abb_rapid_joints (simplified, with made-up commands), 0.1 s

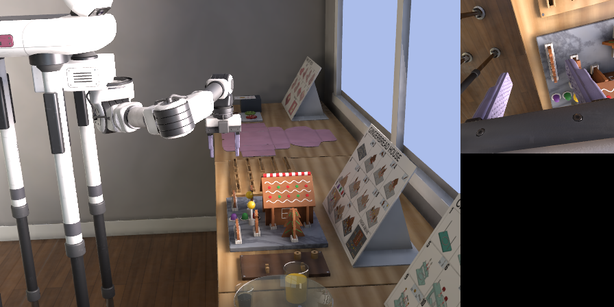R joints 59 97 -80 134 -78 92 -15, 574 52 975, 0 0 -100, 100 2 0, 71. Torso joints 647. Base. Camera 589 -1731 1529, 0 95 -30, 100 -1 -4
MoveAbsJ [59.3,97.1,-80.0,134.3,-78.0,92.0,-15.2], v10, fine, tool0;
g_MoveTo 70.7;
Set_torso [646.7];
Set_base [0.0,0.0,0.0];

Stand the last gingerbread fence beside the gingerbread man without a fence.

MoveAbsJ [59.1,97.2,-79.8,134.4,-77.9,92.1,-14.9], v20, fine, tool0;
g_MoveTo 109.7;
Set_base [0.0,0.1,0.0];
